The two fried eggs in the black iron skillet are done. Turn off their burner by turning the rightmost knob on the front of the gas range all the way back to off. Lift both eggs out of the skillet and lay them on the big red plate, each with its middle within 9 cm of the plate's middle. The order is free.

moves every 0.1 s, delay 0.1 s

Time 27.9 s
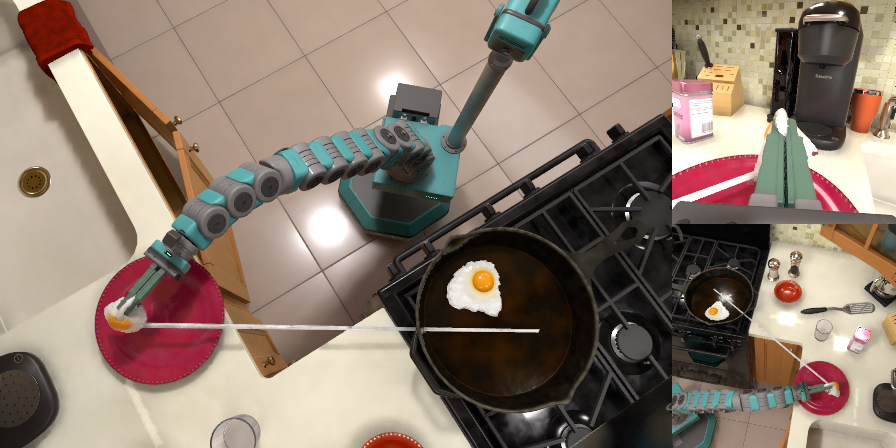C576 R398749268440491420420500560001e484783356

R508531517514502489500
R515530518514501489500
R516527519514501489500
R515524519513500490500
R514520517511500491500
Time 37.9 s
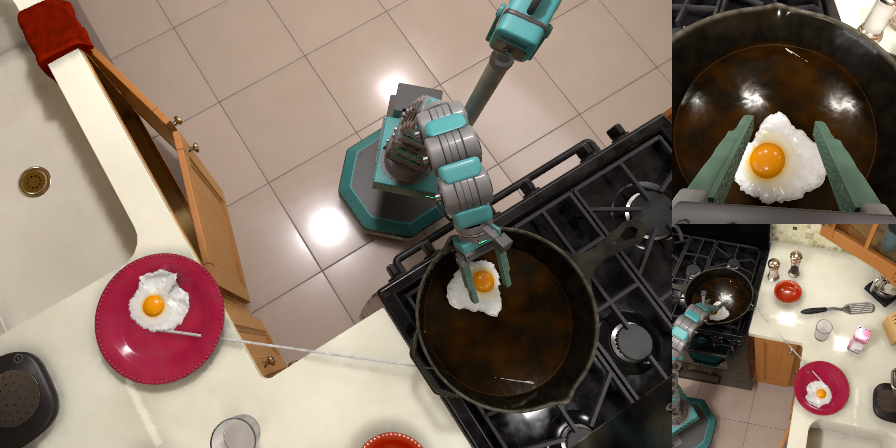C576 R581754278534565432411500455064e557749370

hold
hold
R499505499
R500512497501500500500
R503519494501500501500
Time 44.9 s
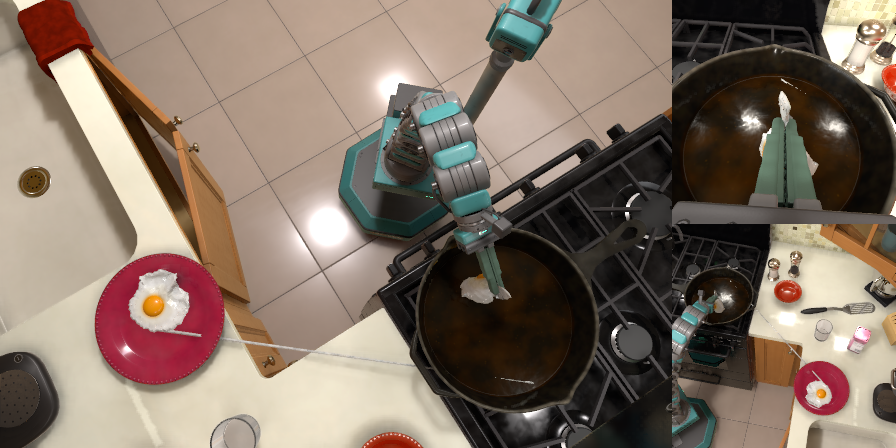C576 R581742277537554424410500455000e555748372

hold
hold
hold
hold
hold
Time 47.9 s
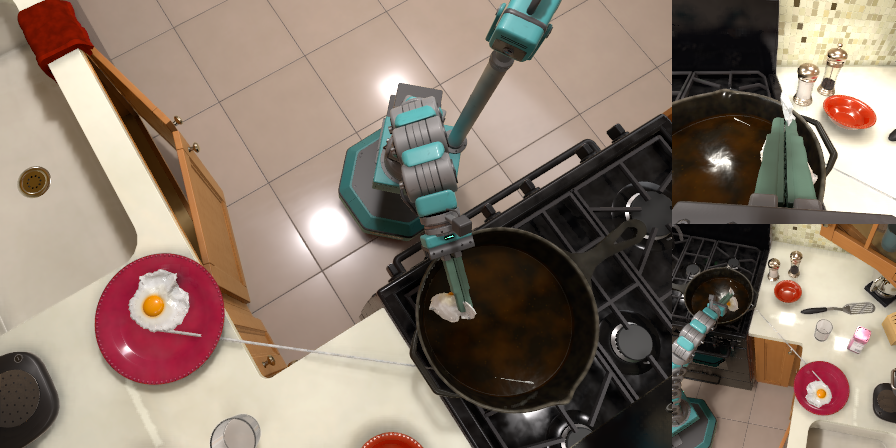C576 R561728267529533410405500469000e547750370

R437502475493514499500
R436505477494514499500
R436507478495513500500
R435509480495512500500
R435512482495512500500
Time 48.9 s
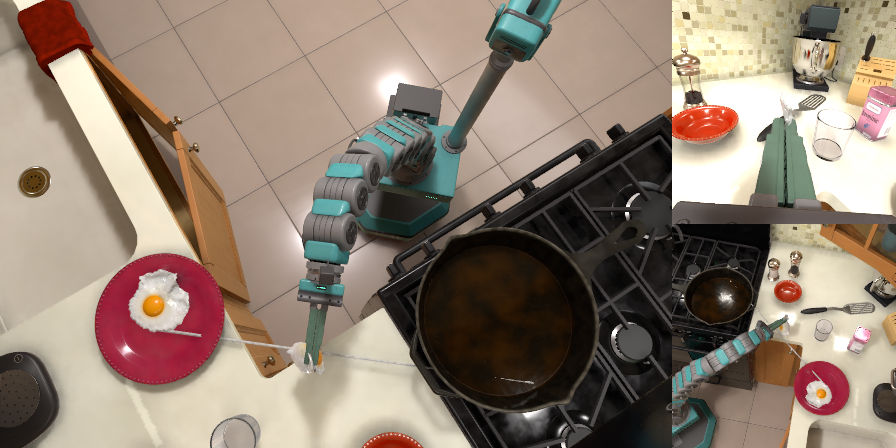C576 R492736243486515402401499514000e525761355

R437511516499512500500
R439510525500513500500
R442508532501512500500
R446506539501512499500
R448506541502512499500
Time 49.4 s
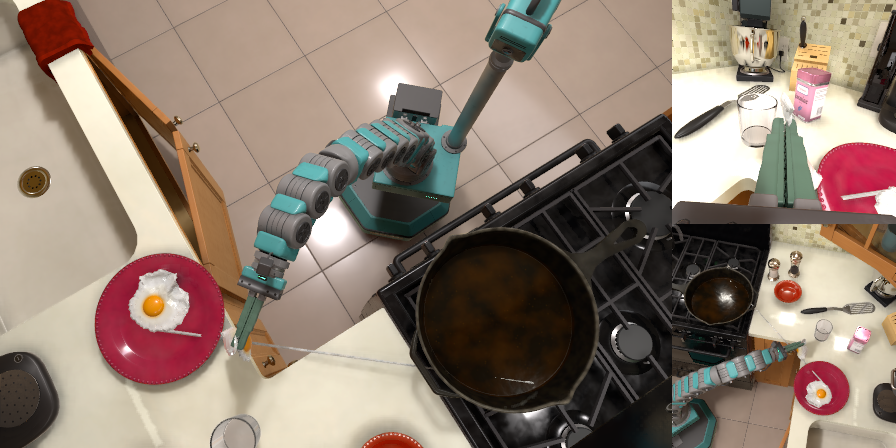C576 R454743253463514408407500538000e514765357

R451506541502511499500
R453511537503510499500
R465522520504506498500
R478532500504502497500
R485531485503500498500
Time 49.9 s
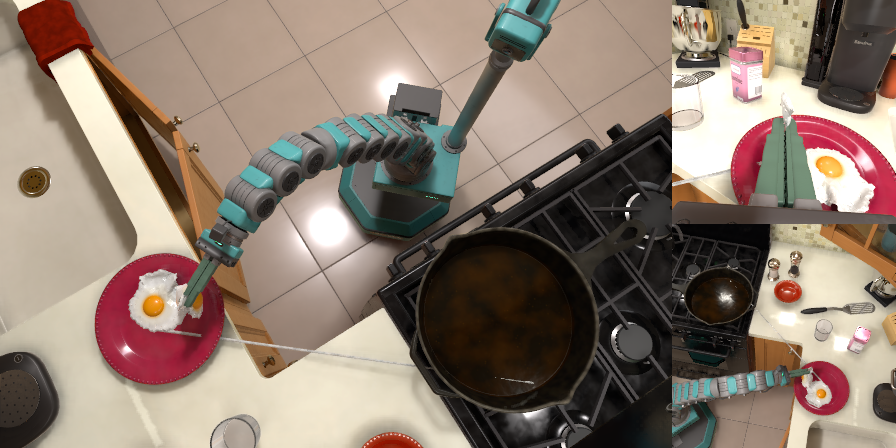C576 R428750271448519417415500553000e505766364

R488524481
R488520479501500500500
R488517479
R488514480e484517483
R490511483e485516486
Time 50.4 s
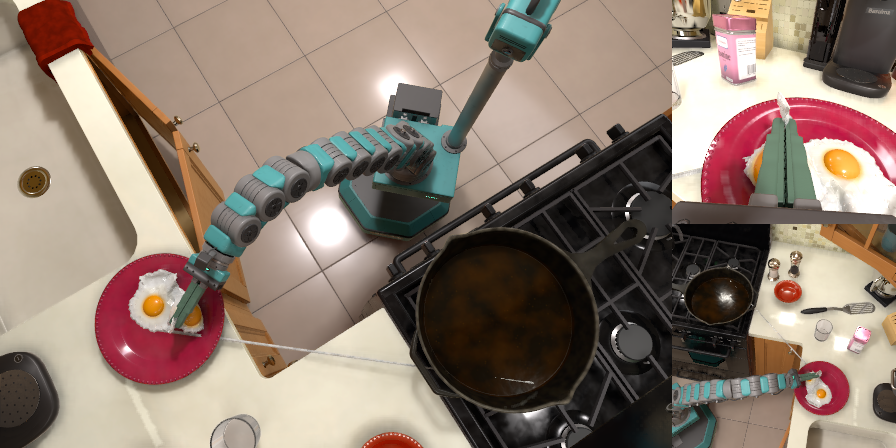C576 R420764260448524418415500553000e498775354

R490511487e485517486
R495505489e490514488
R498502496e495507494
Re498503498
R501498502
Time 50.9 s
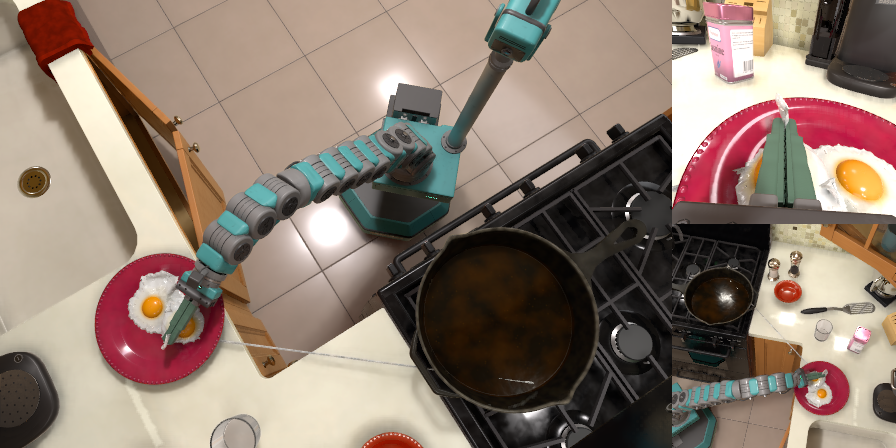C576 R416769253448524418415500553000e491782348

hold
hold
R501499500
hold
hold
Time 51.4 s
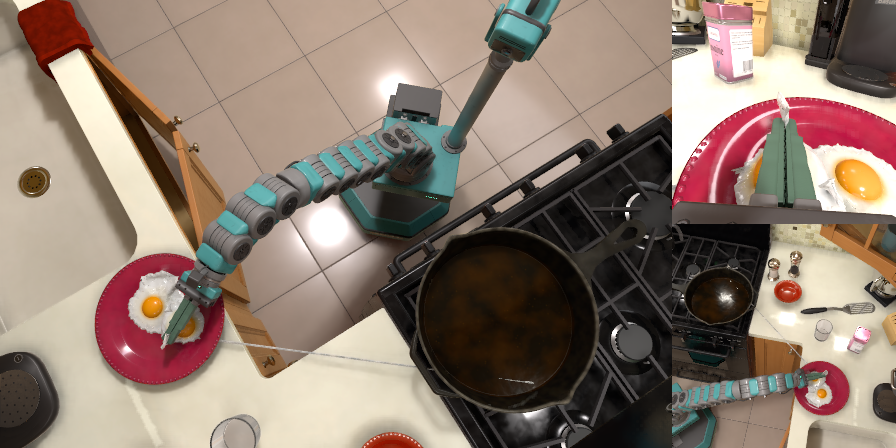C576 R416769254448523418415500553000e491782348

R501498501500499500540
R501498501500499500540
R501498501499500500540
R502497501499500501540
R502498501500500501540
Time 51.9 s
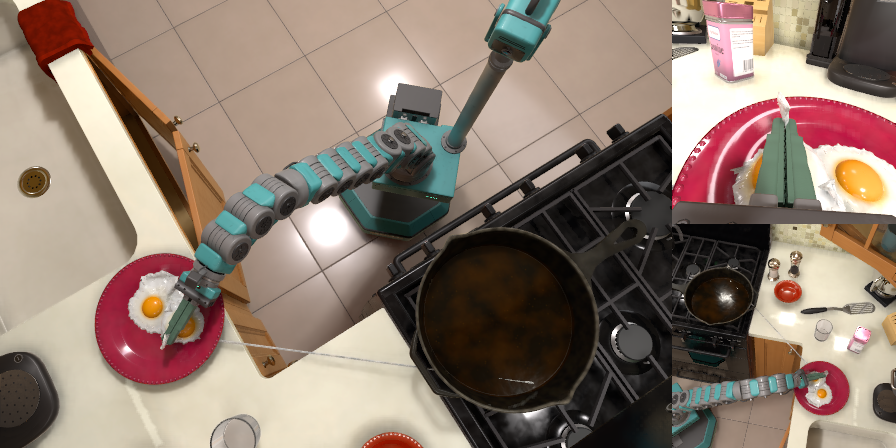C576 R415769253449523417415500553000e491782348

R501500501500500500536
hold
hold
hold
hold
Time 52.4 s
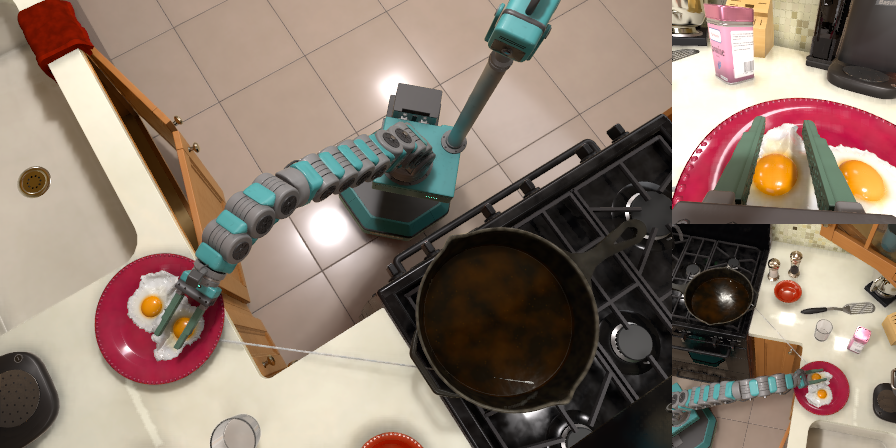C576 R416769254449523417415500553043e491782348

R502497502
R503492503499500501500
R505484506497500502500
R507474510495500503500
R510466515494500504500
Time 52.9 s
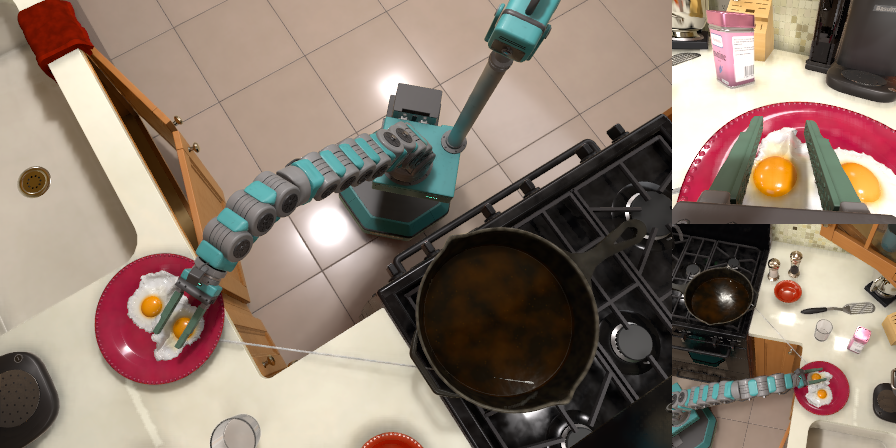C576 R416766255449521417415500553044e492780350

R514462520494500504500
R516464524495500503500
R516472524497500502500
R514478522
R510487516
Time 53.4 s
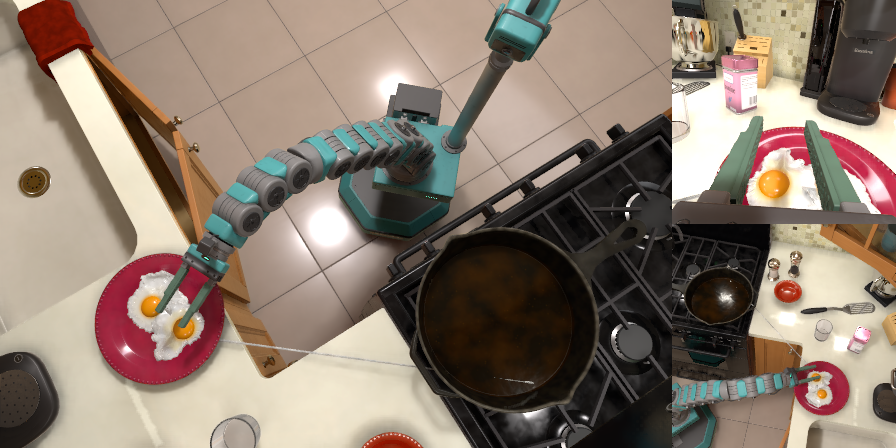C576 R422750264448510415415500552044e501770360

R506494509
hold
hold
hold
R501498501
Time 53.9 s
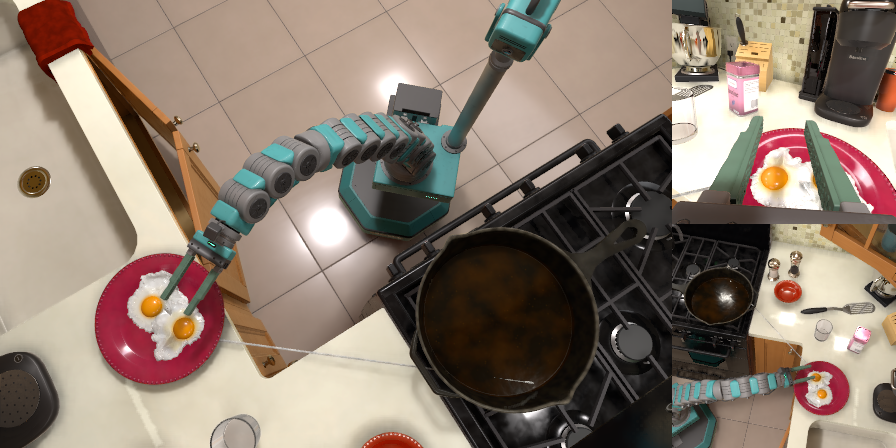C576 R426746270448510415415500553044e504767364

hold
hold
hold
hold
hold
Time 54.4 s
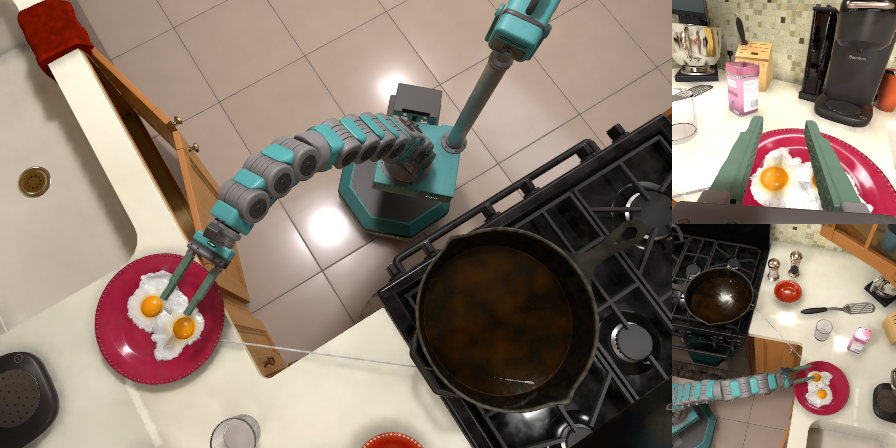C576 R426745270448510415415500553044e504767364

hold
hold
hold
hold
hold
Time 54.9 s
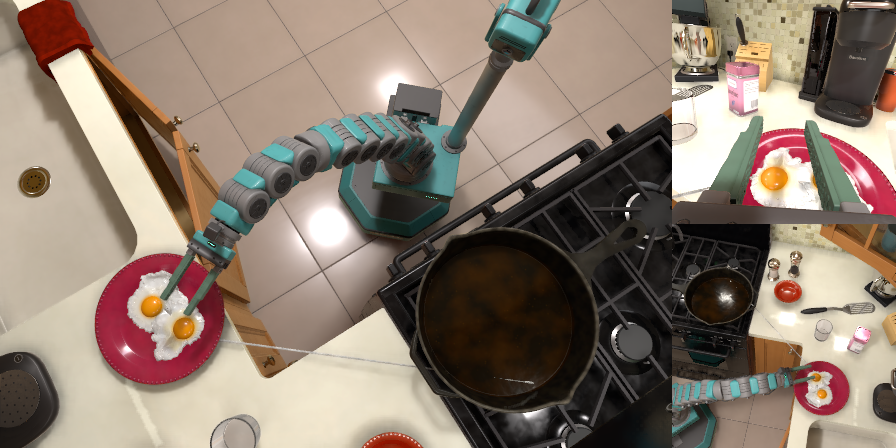C576 R426745270448510415415500553044e504767364

done
